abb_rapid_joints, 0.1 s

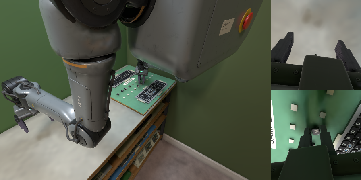R joints 7 0 4 82 8 -88 40, 470 -281 35, 0 0 -100, -78 -62 0, 22. L joints 5 2 22 94 1 -100 -23, 433 409 104, 0 0 -100, 0 -100 0, 94. Torso joints 594. Base. Camera -187 342 606, 62 -53 -58, -65 -76 0
T_ROB_R: MoveAbsJ [6.9,0.0,3.7,81.5,7.6,-88.4,40.3], vmax, fine, tool0;
T_ROB_R: g_MoveTo 21.8;
T_ROB_L: MoveAbsJ [5.1,2.3,21.9,94.0,1.4,-99.7,-23.4], vmax, fine, tool0;
T_ROB_L: g_MoveTo 94.0;
Set_torso [594.2];
Set_base [0.0,0.0,0.0];

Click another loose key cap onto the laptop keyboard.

T_ROB_R: MoveAbsJ [7.0,0.0,3.7,81.3,7.6,-88.2,40.2], vmax, fine, tool0;
T_ROB_R: g_MoveTo 7.8;
Set_base [0.0,0.1,0.0];
